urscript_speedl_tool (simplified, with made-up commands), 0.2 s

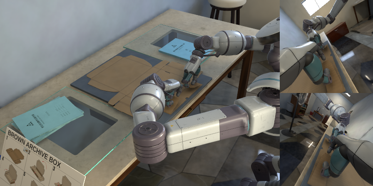R 228 1060 1511, -16 97 -20, -59 -26 -77, 24, tips 25 28 133, 25 89 135, 9 55 93. L 138 1061 1395, 15 97 20, -59 26 -77, 23, tips 24 -28 133, 25 -89 136, 8 -54 93. Base. Camera 1102, -2 59 81, 100 4 0

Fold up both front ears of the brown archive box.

right: speedl(in_tool([0.002, -0.052, -0.183, 0.28, -0.04, -0.01]), a=5)
right: rq_move(204)
right: set_thumb([0.000, 0.000, 0.000])
right: set_index([0.000, 0.000, 0.000])
right: set_middle([0.000, 0.000, 0.000])
left: speedl(in_tool([0.001, 0.049, -0.184, -0.28, -0.03, 0.01]), a=5)
left: rq_move(205)
left: set_thumb([0.000, 0.000, 0.000])
left: set_index([0.000, 0.000, 0.000])
left: set_middle([0.000, 0.000, 0.000])
set_base([0.000, 0.000, 0.00])
